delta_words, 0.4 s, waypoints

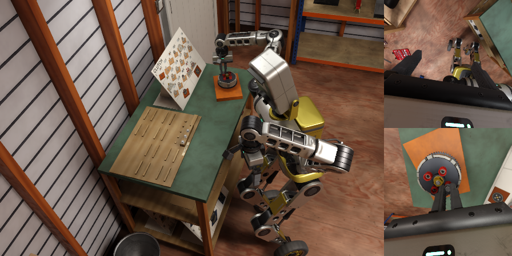R 43 1398 1656, 2 100 -1, -100 2 2, 11. L 93 1060 737, 0 100 0, -24 0 97, 110. Base. Camera 1527, -7 75 66, 100 10 0

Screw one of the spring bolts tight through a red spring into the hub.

R cw 13 close 4
